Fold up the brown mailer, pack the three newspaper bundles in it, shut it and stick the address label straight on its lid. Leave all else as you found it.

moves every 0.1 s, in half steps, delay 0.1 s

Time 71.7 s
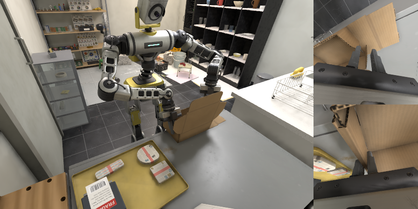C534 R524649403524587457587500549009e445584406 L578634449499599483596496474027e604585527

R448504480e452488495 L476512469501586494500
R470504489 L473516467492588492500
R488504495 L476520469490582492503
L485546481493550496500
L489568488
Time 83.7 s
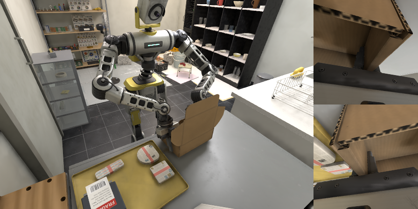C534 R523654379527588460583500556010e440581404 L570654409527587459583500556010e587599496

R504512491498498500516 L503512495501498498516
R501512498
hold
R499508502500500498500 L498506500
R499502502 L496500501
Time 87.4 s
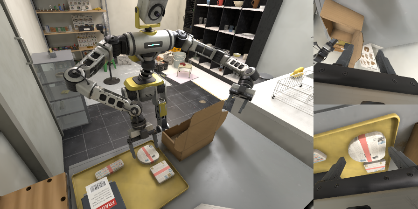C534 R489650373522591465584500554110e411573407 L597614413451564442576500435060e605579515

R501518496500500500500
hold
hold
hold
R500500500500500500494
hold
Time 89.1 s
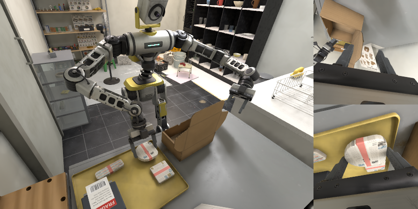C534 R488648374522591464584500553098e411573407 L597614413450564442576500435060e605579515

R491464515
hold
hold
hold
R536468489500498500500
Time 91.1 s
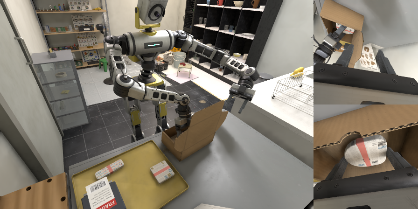C534 R545652395523591465583500556098e463580408 L597614413450564442576500435060e605579515

R498516500
R498510500500500500513
R498506499
R498504499500500500500
hold
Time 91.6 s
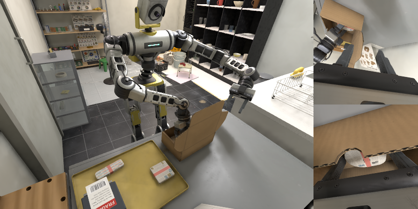C534 R545656395524591465583500556110e463583410 L597614413450564442576500435060e605579515

R500496500
R499474504
R496446507
R490420511
R482404509e475450475
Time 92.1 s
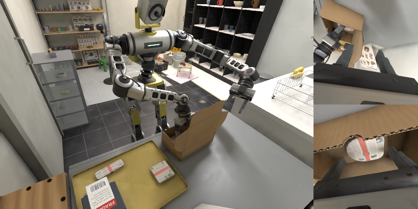C534 R544648396524591465583500556110e462580408 L597614413450564442576500435060e605579515

R465414498e461450475
R446434482e443462477
R424460465e423474480
R408478452e404480484
R404490445498500499500e397484492
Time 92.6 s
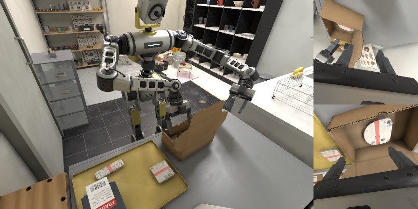C534 R529629392524591465583500556110e448569402 L597614413450564442576500435060e605579515

R405494441495500497495e402488501
R409500438493500498500e403492509
R416508434493500496500e413496515
R439522428493502496500e446504513
R465534422495504497500e479510507
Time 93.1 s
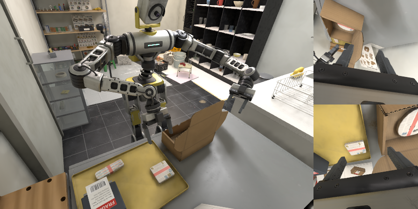C534 R505630374527588460583500556105e421567402 L597614413450564442576500435060e605579515

R494550417498504499500e520516497
R515556418498504500497
R514536449498504500497
R506512484
hold
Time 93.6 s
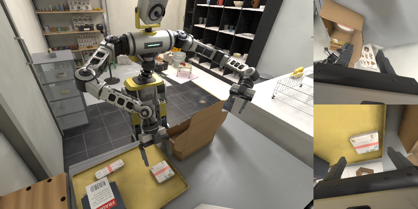C534 R504641356526587458585500553105e425571402 L597614413450564442576500435060e605579515

hold
hold
hold
hold
R509524487502502500494
R517550475
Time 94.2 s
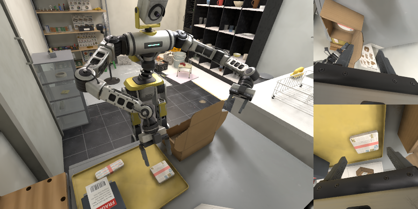C534 R504640356526586457585500553102e425571402 L597614413450564442576500435060e605579515

R517554475500502500494
R514540480
R508528490498500500494
R501520496500500500500
R493510498500500500494
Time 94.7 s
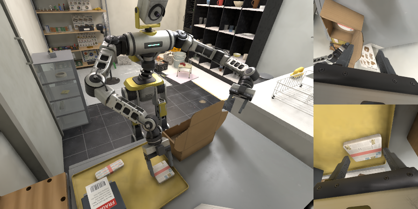C534 R508653351526587457585500552086e434577403 L597614413450564442576500435060e605579515

R490502494
R486502493500500500494
R484502492
R485502491
R486498493
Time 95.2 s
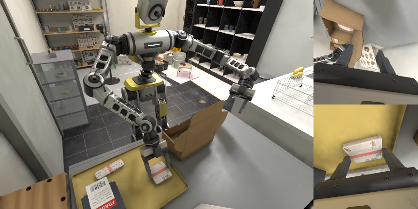C534 R505653349526587457585500552082e432578403 L597614413450564442576500435060e605579515

R489486498
R493468506500500500522
R489444521e466466496
R481432533
R485454524
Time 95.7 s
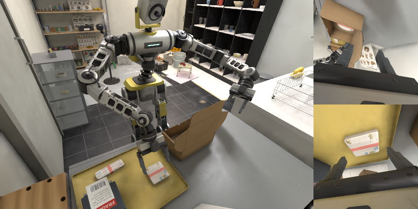C534 R502644352526586457586500552104e427574403 L597614413450564442576500435060e605579515

hold
hold
R500500500
hold
R500500500
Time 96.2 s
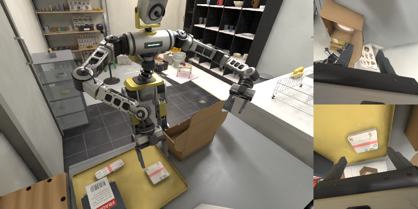C534 R500640354526587457586500552104e422571403 L597614413450564442576500435060e605579515

hold
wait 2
R499516496517498510500
R500532492529496520500
R506536490522498513500
R507538488
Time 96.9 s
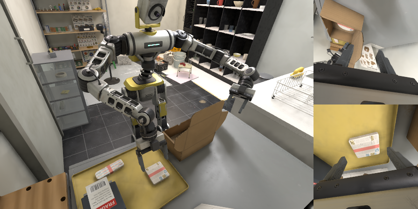C534 R501645353519593469585501553104e428571402 L597614413450564442576500435060e605579515

R507542486
R509542485
R506530490
R501516498500500500494
R500506500
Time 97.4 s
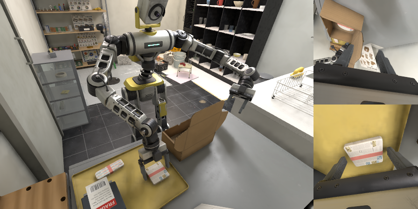C534 R502655350518594471585500553101e436577403 L597614413450564442576500435060e605579515

R500504500500500500494
hold
R500500500500500500494
hold
R500498500500500500494
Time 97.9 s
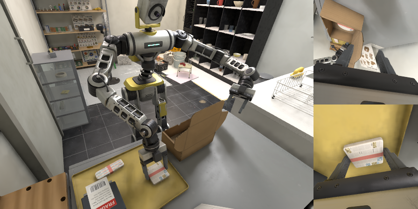C534 R502655350518594471585500553085e437577403 L597614413450564442576500435060e605579515

hold
R500500500500500500494
hold
R500498500
R499486502
R497468505
R490438519e461460493
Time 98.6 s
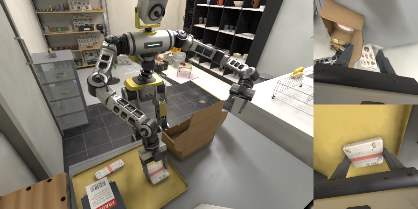C534 R502654350518594471585500553082e436577403 L597614413450564442576500435060e605579515

R482418529e449448492
R485442522
hold
hold
hold
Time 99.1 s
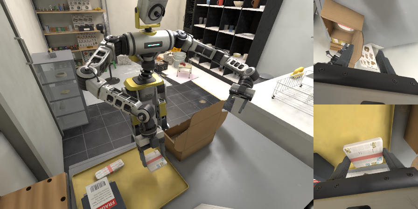C534 R499641354518594471585500553082e428569402 L597614413450564442576500435060e605579515

R502470541500498500500
R503446582500496500500
R518444590500496500500
R536460582500496500500
R564480569
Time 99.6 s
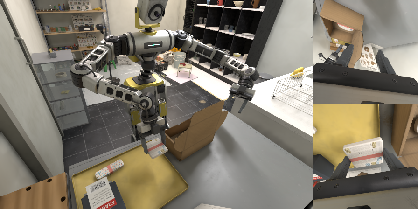C534 R501632368519594471584500555082e423565402 L597614413450564442576500435060e605579515

R587492559e576500490
R598500554e593506494
R602504553e599508501
R601508558e596508507
R596508555
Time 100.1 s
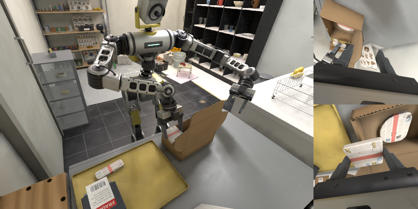C534 R524630385519594472583500556082e443566401 L597614413450564442576500435060e605579515

R581526546
R562548534
R537576516
R519590502
R505570497
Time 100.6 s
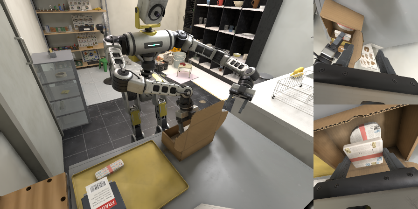C534 R544641396518594471583501556082e463573406 L597614413450564442576500435060e605579515

R500538498e506514507
R500516498
R500508500500498500519
hold
R498504500500500500500
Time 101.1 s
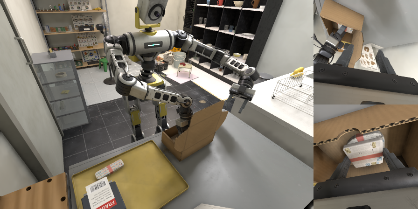C534 R545652395519594471583500556082e465578409 L597614413451564442576500435060e605579515

hold
R498496500
R497472503
R495446505
R486422510
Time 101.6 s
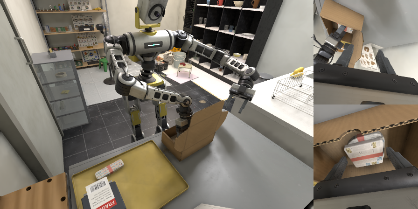C534 R544651396519594472583500556101e465577408 L597614413450564442576500435060e605579515

R471408509e465452476
R446426489e442454473
R422454466e418468475
R403476450500504502500e403478481
R398486445500510502494e403484489
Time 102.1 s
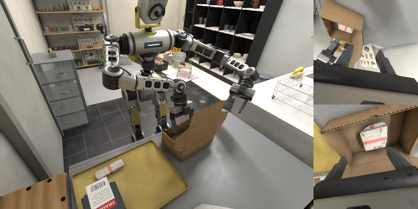C534 R533630394519594471583500556101e451567402 L597614413450564442576500435060e605579515

R398498447500526500500e413492497
R399508449500544500494e429502503
R400516452500558502500e442506506
R402520454500564500494e450506508
R402520454500566500500e453506509
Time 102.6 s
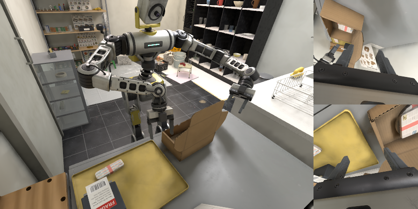C534 R505630379509594467596500528089e429565401 L597614413450564442576500435060e605579515

R400520454500568500494e457508510
R401520456500568500500e463504509
R401520458500566500494
R403520458500566500500
R403520458500566502494
